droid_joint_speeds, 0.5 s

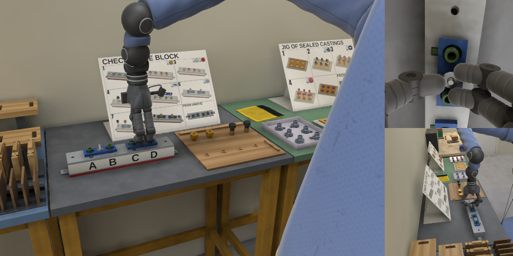R joints 111 18 -115 102 -68 16 16, 740 2 69, -1 1 -100, -92 38 1, 5, tips 0 -16 159, 15 14 161, -15 10 160. Torso joints 639. Camera -52 579 520, 65 -65 -39, -71 -70 0

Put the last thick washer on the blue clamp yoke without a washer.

[0.00, 0.00, 0.00, 0.00, 0.00, 0.00, 0.00, 0.93, 0.000, -0.013, 0.002, 0.000, 0.016, 0.005, 0.000, 0.007, -0.001, 0.000]
